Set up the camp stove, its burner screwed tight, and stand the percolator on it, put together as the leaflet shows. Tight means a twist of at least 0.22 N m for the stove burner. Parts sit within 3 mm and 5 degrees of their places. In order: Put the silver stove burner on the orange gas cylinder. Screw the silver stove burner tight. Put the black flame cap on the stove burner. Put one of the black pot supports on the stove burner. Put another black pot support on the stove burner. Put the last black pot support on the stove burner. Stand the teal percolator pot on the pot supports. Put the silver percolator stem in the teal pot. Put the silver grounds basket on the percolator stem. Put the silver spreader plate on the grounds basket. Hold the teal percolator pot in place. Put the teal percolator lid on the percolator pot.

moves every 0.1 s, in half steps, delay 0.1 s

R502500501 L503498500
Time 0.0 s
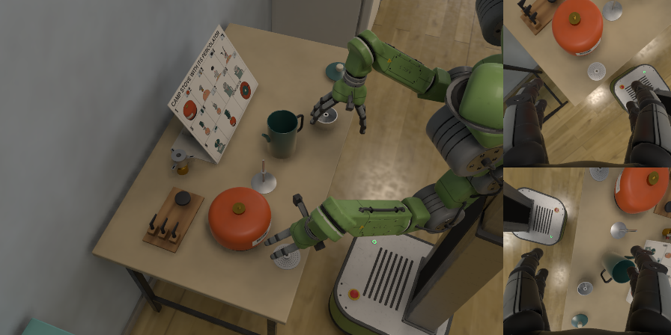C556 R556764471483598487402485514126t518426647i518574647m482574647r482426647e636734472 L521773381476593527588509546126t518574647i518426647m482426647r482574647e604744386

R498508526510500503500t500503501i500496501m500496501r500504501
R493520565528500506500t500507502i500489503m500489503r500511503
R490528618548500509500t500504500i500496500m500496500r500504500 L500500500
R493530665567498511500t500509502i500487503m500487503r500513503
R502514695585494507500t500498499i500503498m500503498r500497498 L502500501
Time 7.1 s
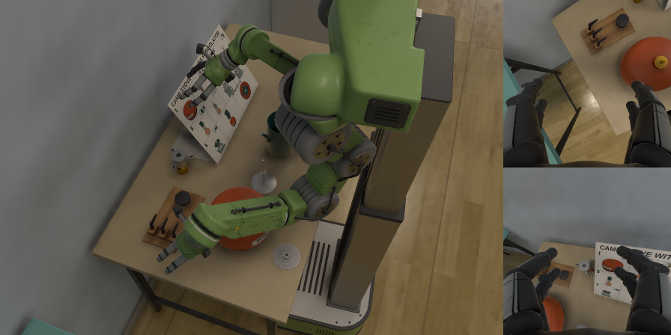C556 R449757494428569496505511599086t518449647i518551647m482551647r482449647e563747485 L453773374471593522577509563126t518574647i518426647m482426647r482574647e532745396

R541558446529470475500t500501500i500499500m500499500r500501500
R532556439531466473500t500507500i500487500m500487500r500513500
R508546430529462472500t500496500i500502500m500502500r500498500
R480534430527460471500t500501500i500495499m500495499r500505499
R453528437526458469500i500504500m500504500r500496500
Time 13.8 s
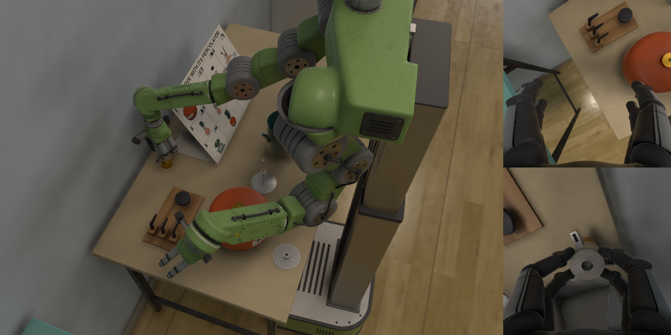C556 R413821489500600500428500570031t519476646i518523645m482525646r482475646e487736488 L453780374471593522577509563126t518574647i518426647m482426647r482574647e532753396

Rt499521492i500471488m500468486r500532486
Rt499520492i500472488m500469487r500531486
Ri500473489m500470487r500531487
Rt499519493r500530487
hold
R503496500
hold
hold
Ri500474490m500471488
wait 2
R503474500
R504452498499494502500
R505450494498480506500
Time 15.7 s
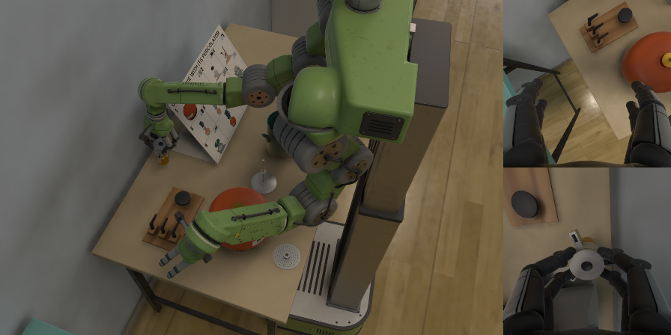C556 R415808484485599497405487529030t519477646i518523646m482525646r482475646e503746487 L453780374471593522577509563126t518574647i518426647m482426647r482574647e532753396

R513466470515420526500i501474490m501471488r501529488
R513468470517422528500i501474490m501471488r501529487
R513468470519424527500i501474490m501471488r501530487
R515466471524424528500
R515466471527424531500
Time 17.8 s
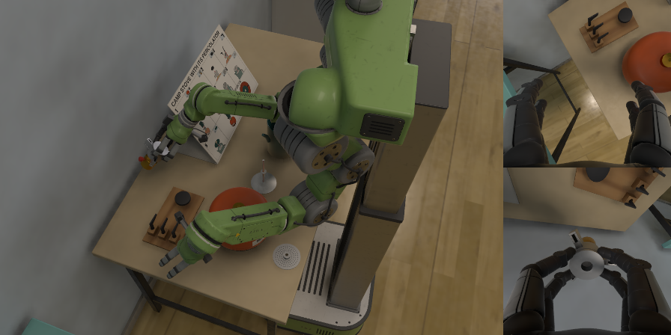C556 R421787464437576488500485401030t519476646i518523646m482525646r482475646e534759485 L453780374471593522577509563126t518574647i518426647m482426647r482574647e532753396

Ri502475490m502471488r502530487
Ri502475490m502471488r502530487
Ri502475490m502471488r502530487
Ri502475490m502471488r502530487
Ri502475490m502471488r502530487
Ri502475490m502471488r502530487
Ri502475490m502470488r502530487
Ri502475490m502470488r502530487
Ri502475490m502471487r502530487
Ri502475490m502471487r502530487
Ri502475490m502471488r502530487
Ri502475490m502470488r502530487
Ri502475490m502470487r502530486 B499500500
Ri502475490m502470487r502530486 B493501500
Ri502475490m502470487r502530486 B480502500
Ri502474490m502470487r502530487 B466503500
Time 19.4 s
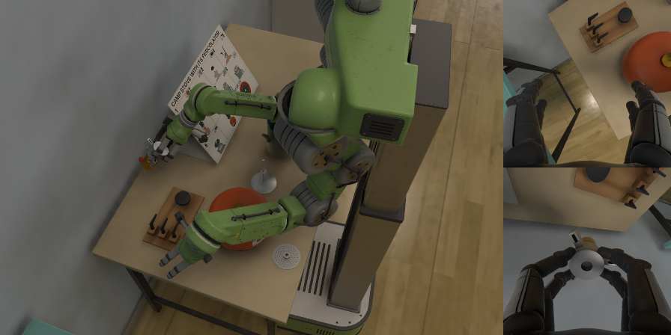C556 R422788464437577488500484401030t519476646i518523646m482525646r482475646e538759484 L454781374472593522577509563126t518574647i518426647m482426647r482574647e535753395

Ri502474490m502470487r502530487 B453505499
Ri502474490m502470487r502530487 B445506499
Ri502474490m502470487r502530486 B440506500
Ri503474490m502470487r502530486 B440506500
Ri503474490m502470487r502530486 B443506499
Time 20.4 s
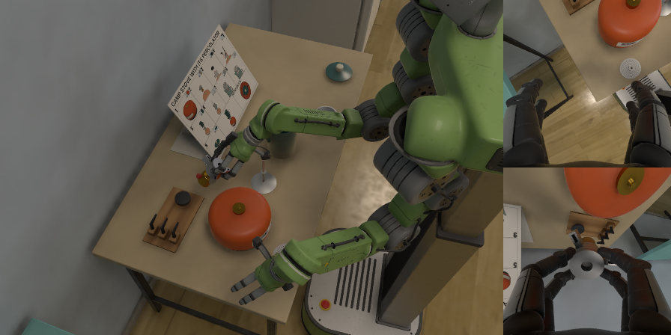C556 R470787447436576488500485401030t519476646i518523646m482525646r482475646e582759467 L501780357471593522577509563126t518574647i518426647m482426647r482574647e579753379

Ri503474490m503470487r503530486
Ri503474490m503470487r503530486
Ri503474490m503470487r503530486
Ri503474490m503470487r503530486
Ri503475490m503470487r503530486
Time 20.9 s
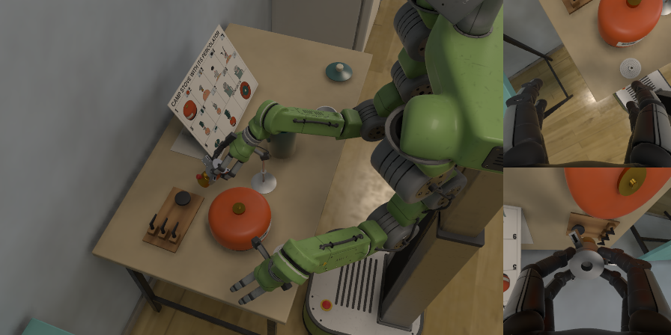C556 R468788448437577488500484401030t519476646i518523646m482525646r482475646e582759468 L499780357472593522578509563126t518574647i518426647m482426647r482574647e579753379

Ri503475490m503470487r503530486
Ri503474490m503470487r503530486
Ri503474490m503470487r503530486
R502498501500498500500i503474490m503470487r503530486
R505496494510488497500i503474490m503470487r503530486
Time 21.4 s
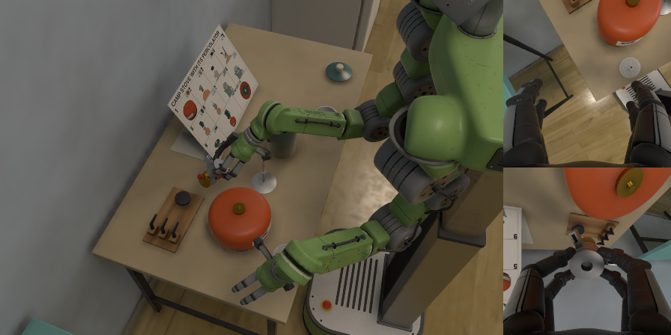C556 R468787447437577488500485401030t519476646i518523646m482525646r482475646e582759467 L500780357471593522577509563126t518574647i518426647m482426647r482574647e579753379

R507492488522474494500i503474490m503470487r503530486
R509490479534458491500i503475490m503470487r503530486
R506488472544444488500i503475490m503470487r503530486
R506488469546436485500i503475490m503470487r503530486
R507488468545430484500i503474490m503470487r503530486
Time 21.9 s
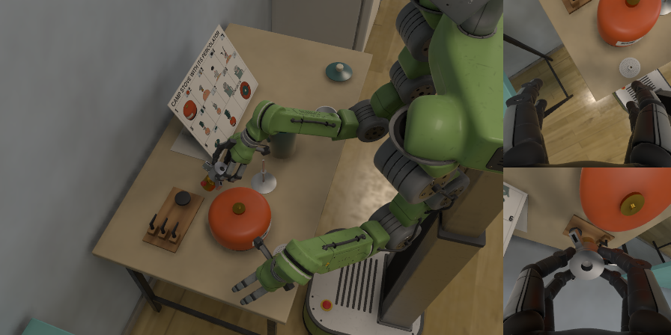C556 R470786442447584490535511407030t519476646i518523646m482525646r482475646e573756464 L500780357471593522577509563126t518574647i518426647m482426647r482574647e579753379

R508488466542428484500i503474490m503470487r503531486
R510488467539426482500i503474490m503470487r503531486
R509488469535424481500t498519493i503474490m503470487r503531486
R507488468532422481500i503474490m503470487r503530486
R507488468529420482500i503475490m503470487r503530486
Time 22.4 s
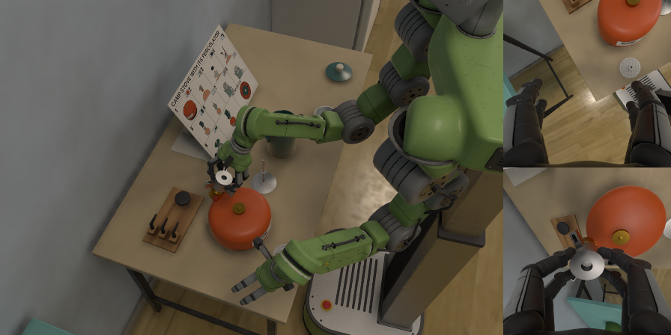C556 R472785434466594493583527451030t519476646i518523646m482525646r482476646e563751460 L500780357471593522577509563126t518574647i518426647m482426647r482574647e579753379

R510488467526420479500i503475490m503470487r503530486
R509488469521420479500i503474490m503470487r503530486
R509488469517420478500i503474490m503469487r503531486
R507490470513426480500i503474490m503469487r503531486
R507492475508436483500i503474490m503469487r503531486
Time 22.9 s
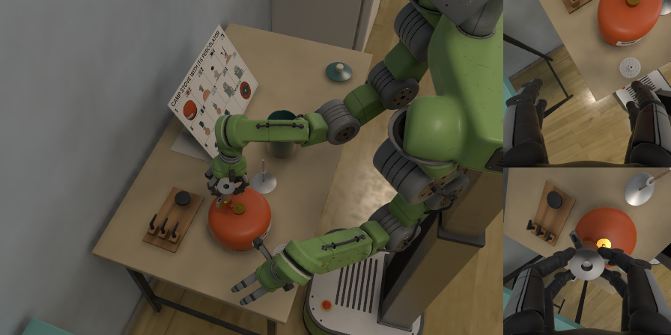C556 R474782425491600498594509534031t519476646i518523646m482525646r482476646e548741451 L500780357471593522577509563126t518574647i518426647m482426647r482574647e579753379

R506492482502454487500i503474490m503469487r503531486
R506494489502470491500i503474490m503469487r503530486
R504494495501484496500i503474490m503469487r503530486
Ri503474490m503469487r503530486
Ri503474490m503469487r503530486
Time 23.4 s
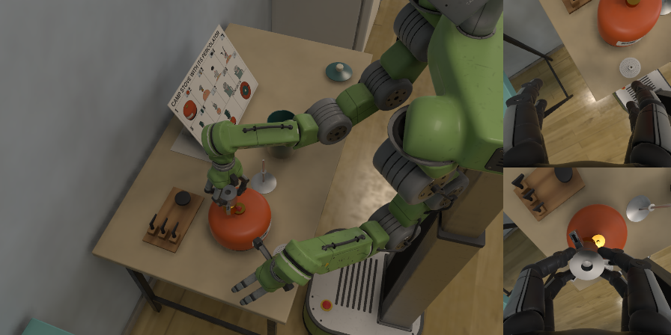C556 R475781421500600500578500562031t519476646i518523646m482525646r482476646e545737449 L500780357471593522577509563126t518574647i518426647m482426647r482574647e579753379

R503498502i503474490m503469487r503530486
Ri503474490m503469487r503530486
Ri504474490m503469487r503530486
R508498506i504474490m503469487r503530486
R519502515i504474490m503469487r503530486
R529504522i504474490m503469487r503530486
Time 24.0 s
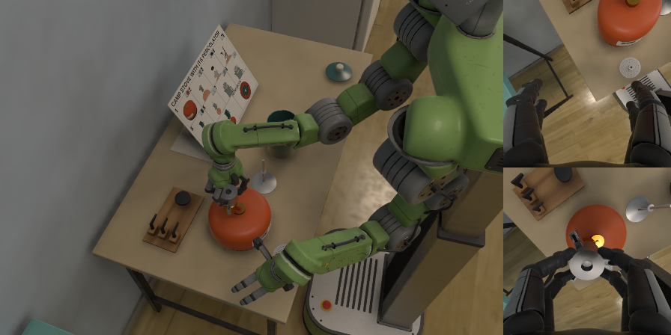C556 R477782422500600500579500562031t519476646i518523646m482525646r482476646e546738450 L500780357471593522577509563126t518574647i518426647m482426647r482574647e579753379

R533508523i504474490m503469486r503530486
R527512518i504474490m503469486r503530486
R514518511500502500500i504474490m503469486r503530486
R506518505i504474490m503469486r503531486
R503510502500500500500i504474490m503469486r503531486
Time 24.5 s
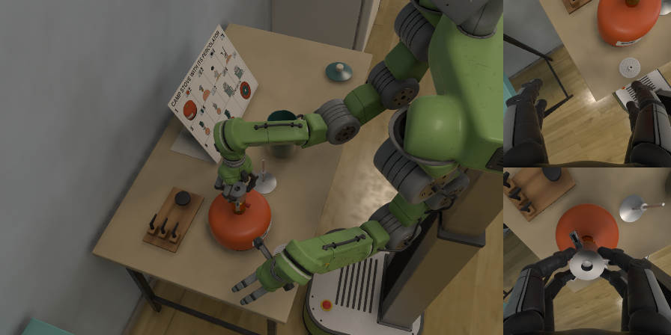C556 R482786426500600500579500561031t519476646i518523646m482525646r482476646e552743453 L500780357471593522577509563126t518574647i518426647m482426647r482574647e579753379

Ri504474490m503469486r503531486
Ri504474490m503469486r503530486
Ri504474490m503469486r503530486
Ri504474490m503469486r503530486
Ri504474490m503469486r503531486
R503500500i504474490m503469486r503531486
R503504500i504474490m504469486r503531486
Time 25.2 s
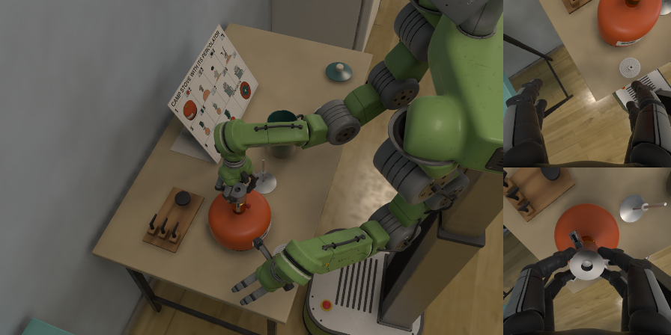C556 R482787426500600500579500561031t519476646i518523646m482525646r482476646e552743453 L500780357471593522577509563126t518574647i518426647m482426647r482574647e579753379

R503506500i504474490m504469486r503530486
R502506501i504474490m504469486r504530486
R502508501i504474491m504469487r504530487
R502498501i504474490m504469486r504531486
Ri504474490m504468486r504531486
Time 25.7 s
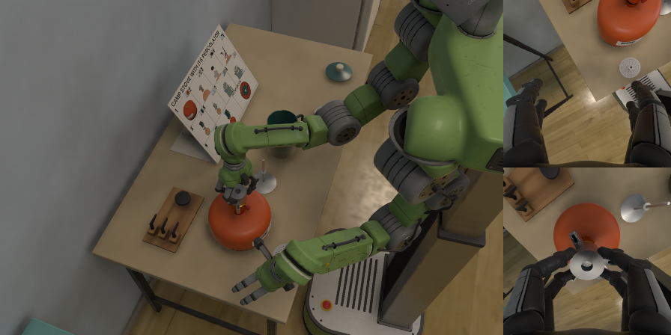C556 R482788426500600500579500561031t519476646i518523646m482525646r482476646e552744453 L500780357471593522577509563126t518574647i518426647m482426647r482574647e579753379

Ri504474490m504469486r504531486
Ri504474490m504469486r504531486
Ri504474490m504469486r504531486
Ri504474490m504469486r504531486
Ri504474490m504469487r504531487
R504498501i504474490m504469487r504530487
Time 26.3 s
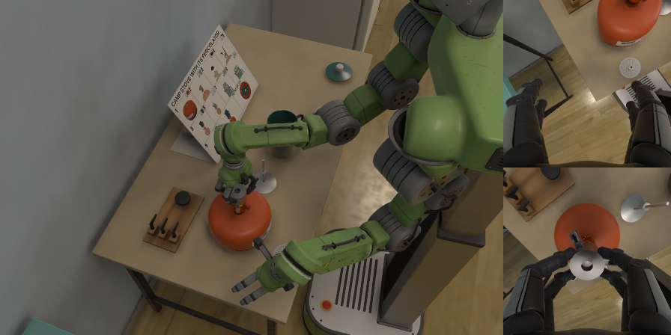C556 R482788426500600500579500561031t519476646i518523646m482525646r482476646e552743453 L500780357471593522577509563126t518574647i518426647m482426647r482574647e579753379

R504500501i504474490m504469487r504530487
R504504501i504475490m504469487r504530487
R502504501500498500500i504475490m504470487r504530487
R502504501i504475490m504470487r504530487
R503504500i504475490m504470487r504530487
R506504499i504475491m504470487r504530487
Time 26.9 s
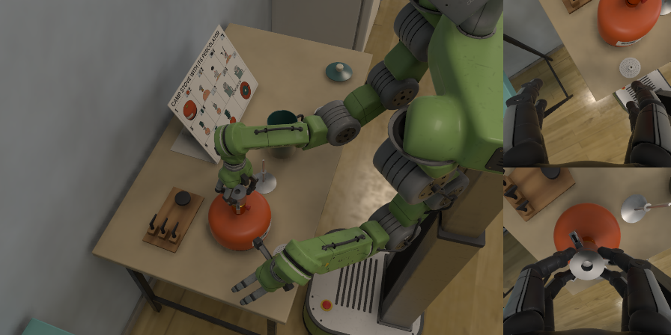C556 R481789426500600500578500562031t519476646i518523646m482525646r482476646e552744453 L500780357471593522577509563126t518574647i518426647m482426647r482574647e579753379

R506506499i504475490m504470487r504530487
Ri504475490m504470487r504530487
R504504501i504475490m504470487r504530487
Ri504475491m504470487r504530487
R503504502i504475491m504470487r504530487
Ri504475491m504470487r504530487
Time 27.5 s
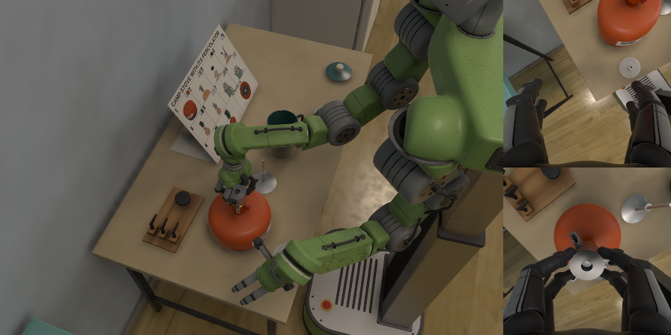C556 R481789426500600500578500562031t519476646i518523646m482525646r482476646e552744453 L500780357471593522577509563126t518574647i518426647m482426647r482574647e579753379

Ri504475491m504470487r504530487
R503502502i504475491m504470487r504530487
R504500501i504475491m504470487r504530487
R506500502i504475491m504470487r504530487
R504498501i504475491m504470487r504530487
R503496500i504475491m504470487r504530487
R506498499i504475491m504470487r504530487
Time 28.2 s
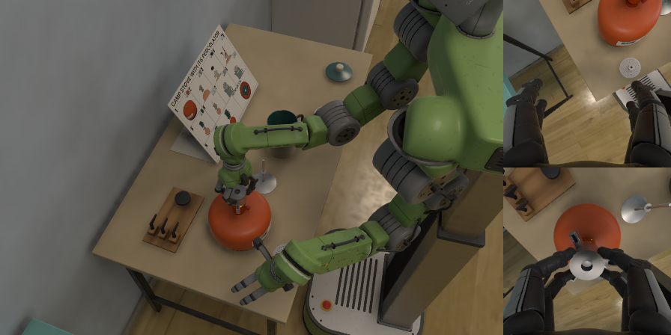C556 R481789426500600500578500562031t519476646i518523646m482525646r482476646e552744453 L500780357471593522577509563126t518574647i518426647m482426647r482574647e579753379

R503496500i504475490m504470487r504530487
Ri504475491m504470487r504530487
R502498501i504475490m504470487r504530487
R502500501i504475490m504470487r504530487
R502502501i504475490m504470487r504530487
R502504501i504475490m504470487r504530487
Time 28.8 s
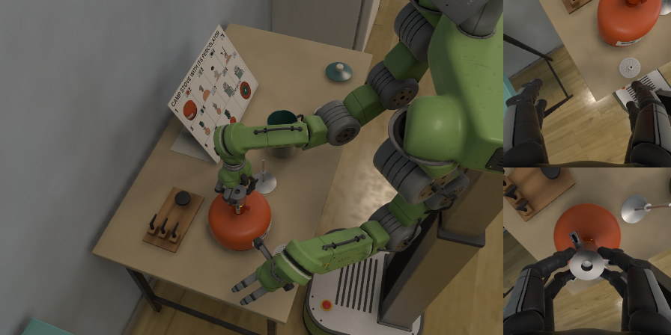C556 R481789426500600500578500562031t519476646i518523646m482525646r482476646e552744453 L500780357471593522577509563126t518574647i518426647m482426647r482574647e579753379

R502506501i504475490m504470487r504530487
R502504501i504475490m504470487r504530487
R502502504i504475490m504470487r504530487
R501500506i504475490m504470487r504530487
R502498504i504475491m504470487r504530487
Ri504475491m504470487r504530487
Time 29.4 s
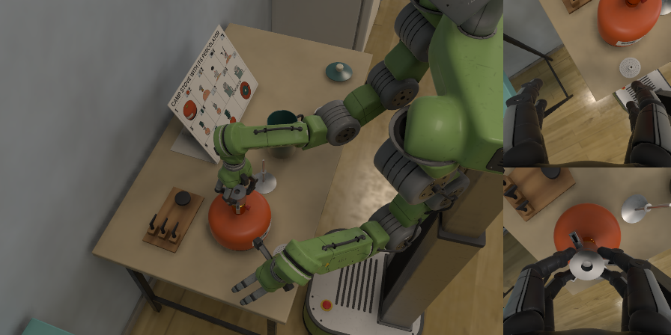C556 R481789426500600500578500562030t519476646i518523646m482525646r482476646e552744453 L500780357471593522577509563126t518574647i518426647m482426647r482574647e579753379

R504498505i504475491m504470487r504530487
R504500505i504475490m504470487r504530487
R505502504i504475491m504470487r504530487
Ri504475491m504470487r504530487
R503504502i504475491m504470487r504530487
R505502504i504475491m504470487r504530487
R509500504i504475490m504470487r504530487
R508500503i504476491m504470487r504530487
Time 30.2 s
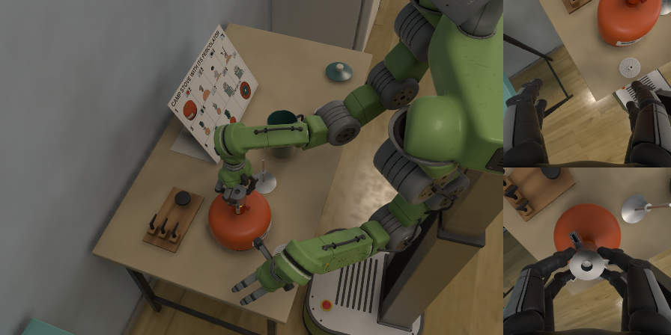C556 R481789426500600500578500562030t519476646i518522646m482525646r482475646e552744453 L500780357471593522577509563126t518574647i518426647m482426647r482574647e579753379

Ri504476491m504471488r504530487
R509498502i504476491m504470487r504530487
R507500500i504476491m504470488r504530487
R504502501i504476491m504471488r504530487
R504504501i504476491m504471488r504530487
R504506501i504476491m504471488r504530487
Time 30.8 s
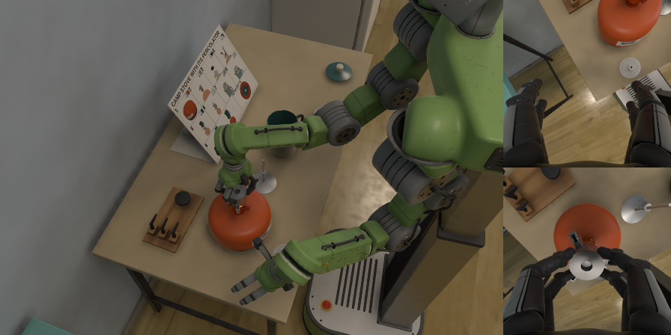C556 R481789426499600500578500562031t519476646i518522646m482525646r482475646e552744453 L500780357471593522577509563126t518574647i518426647m482426647r482574647e579753379

Ri504476491m504471488r504530487
R506504499i504476491m504471488r504530487
R504502498i504476491m504471488r504530487
R503502500i504476491m504471488r504530487
Ri504476491m504470488r504529488
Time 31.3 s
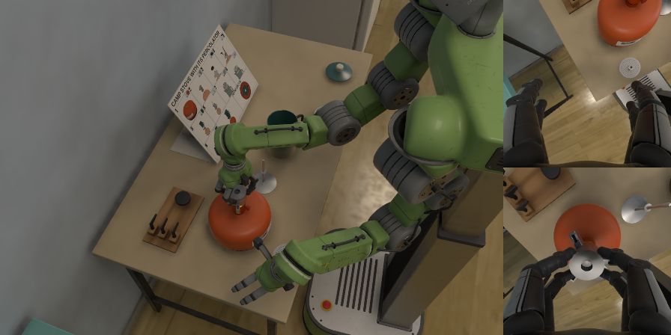C556 R481789426500600500578500562031t519476646i518523646m482525646r482476646e552744453 L500780357471593522577509563126t518574647i518426647m482426647r482574647e579753379

R503504500i504476491m504471488r504529488
Ri504476491m504471488r504530488
R503502500i504476491m504471488r504529488
R501500498i504476491m504470488r504530488
R501500496i504476491m504470488r504530488
R499498494i504476491m504470488r504529488
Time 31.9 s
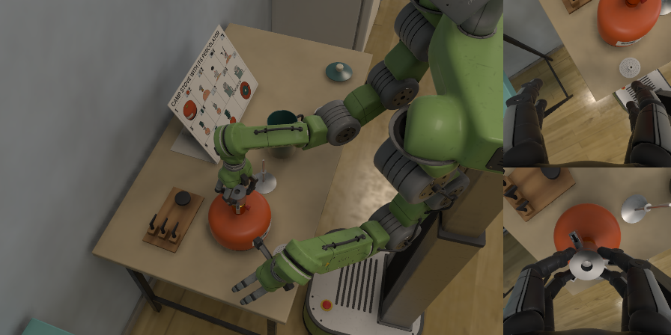C556 R481789426500600500578500562031t519476646i518523646m482525646r482476646e552744453 L500780357471593522577509563126t518574647i518426647m482426647r482574647e579753379

R500496497t499518493i504475491m504470488r504529488
R502498501i504475491m504471488r504528488
Ri504476491m504471488r504527488
R502500501i504477491m504472488r504527488
R502502501t498517494i504477492m504472489r504527489
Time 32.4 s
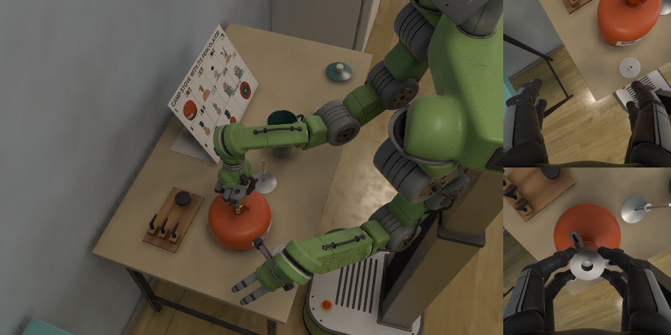C556 R481789426500600500578500562031t519477646i518523646m482525646r482476646e551744453 L500780357471593522577509563126t518574647i518426647m482426647r482574647e579753379

Ri504476491m504471488r504527489
R500504500i504476491m504471488r504527488
R500502500i504476491m504471488r504527488
R499500502t499517494i504476491m504471488r504527489
R500500503i504476491m504471488r504527489
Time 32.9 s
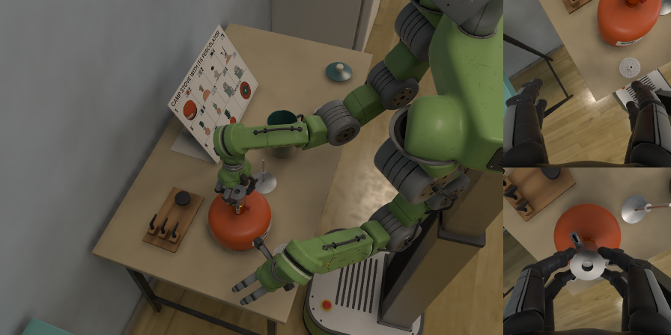C556 R481789426500600500578500562031t518477646i518523646m482526646r482476645e551743453 L500780357471593522577509563126t518574647i518426647m482426647r482574647e579753379

R503500502i504476491m504471488r504527489
R503502502i504476491m504471488r504527489
Ri504476492m504471489r504527489
R502504504i504476491m504471488r504527489
R499502504i504476492m504471489r504527489
R501500506i504476492m504471489r504527489
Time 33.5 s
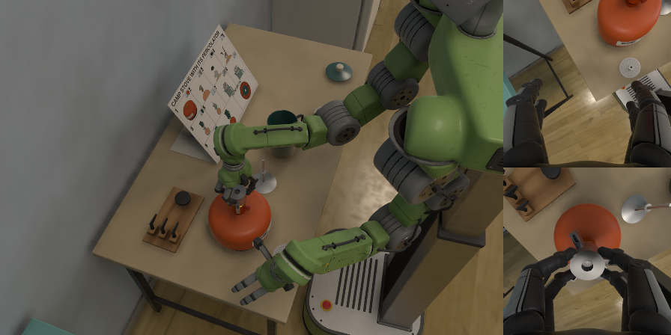C556 R481789426500600500578500562031t519477646i518523646m482526646r482476646e552744453 L500780357471593522577509563126t518574647i518426647m482426647r482574647e579753379

R500500507i504476491m504471489r504527489
R498498509i504477492m504472489r504527489
R502496507i504477492m504472489r504527489
R504500505i504477492m504472489r504527489
Ri504477492m504472489r504527489
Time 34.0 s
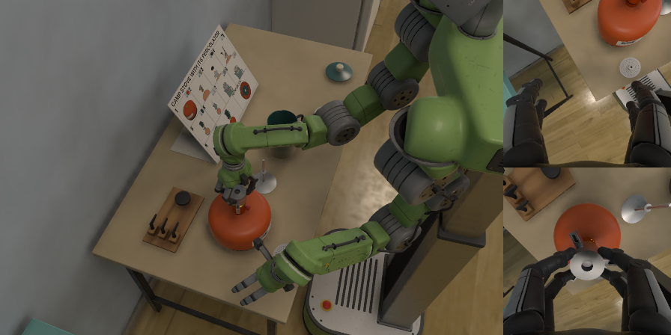C556 R481789426500600500578500562031t519477646i518523646m482525646r482476646e552744453 L500780357471593522577509563126t518574647i518426647m482426647r482574647e579753379

R503502502t499516494i504477492m504472489r504526489
R503504502i504478492m504472489r504526489
R504504505i504478492m504472489r504526489
R502502507t498517494i504477492m504472489r504527489
R504500508i504477492m504471489r504527489
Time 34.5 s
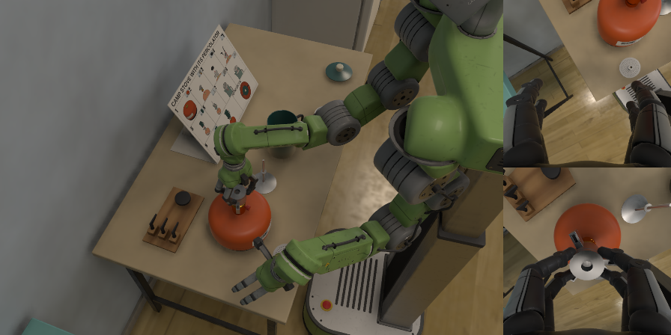C556 R481789426500600500578500562030t519476646i518523646m482525646r482476646e552744453 L500780357471593522577509563126t518574647i518426647m482426647r482574647e579753379

R505502506i504477491m504471488r504527488
R505502504i504477492m504472489r504527489
R505504504i504478492m504472489r504527489
Ri504478492m504472489r504527489
R503506502i504478492m504472489r504527489
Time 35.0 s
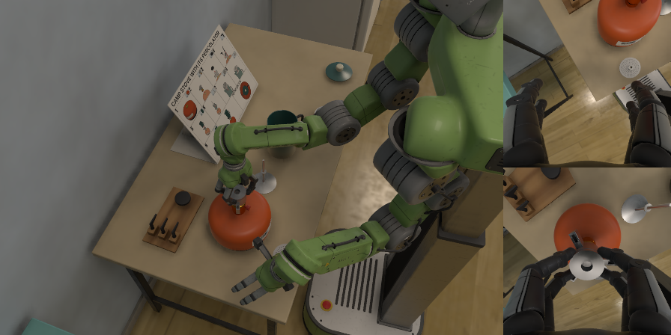C556 R481789426499600500578501562031t518476646i518523646m482525646r482476646e552744453 L500780357471593522577509563126t518574647i518426647m482426647r482574647e579753379

R505504504i504478492m504472489r504527489
R508502506i504478492m504472489r504527489
R508502506i504478492m504472489r504527489
R510500507i504478492m504472489r504527489
R509498504i504478492m504472489r504527489
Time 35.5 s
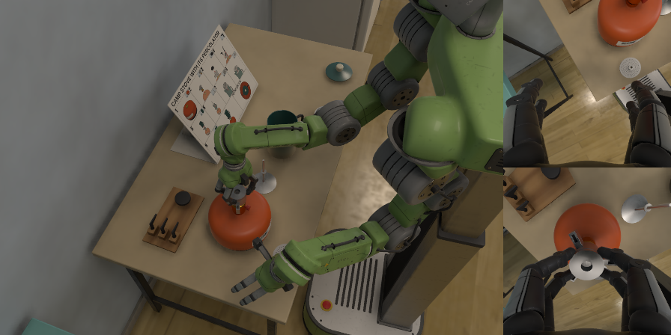C556 R482789426499600500578500562031t518476646i518522646m482524646r482475646e552744453 L499780357472593522577509563126t518574647i518426647m482426647r482574647e579753379

R506500502t499518493i504479492m504473489r504528489
R504502501t499519493i504479492m504473489r504529489
R506504502i504478492m504472489r504528489
R504504501i504478492m504472489r504529489
R504506501i504478492m504472489r504529489
